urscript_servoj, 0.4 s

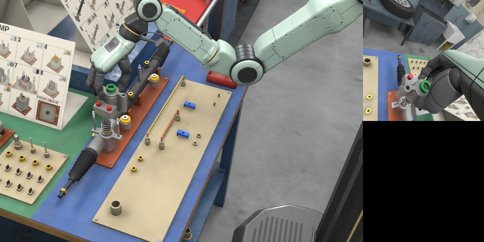R joints -16 39 89 18 -95 -24, 709 264 1164, 1 0 -100, 69 73 1, 37, tips 19 29 148, 31 85 150, 8 85 149, -13 52 67. Torso joints 786. Camera 276 1249 2034, 16 -72 -68, -96 -26 5
servoj([-0.2803, 0.6871, 1.5567, 0.3122, -1.6502, -0.4128])
rq_move(173)
set_thumb([0.019, 0.029, 0.148])
set_index([0.031, 0.085, 0.150])
set_middle([0.008, 0.085, 0.149])
set_ring([-0.013, 0.052, 0.067])
set_torso([0.786])

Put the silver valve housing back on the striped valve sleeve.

servoj([-0.2401, 0.7304, 1.3944, 0.3971, -1.5759, -0.5839])
rq_move(206)
set_thumb([0.022, 0.055, 0.141])
set_index([0.029, 0.072, 0.146])
set_middle([0.008, 0.073, 0.145])
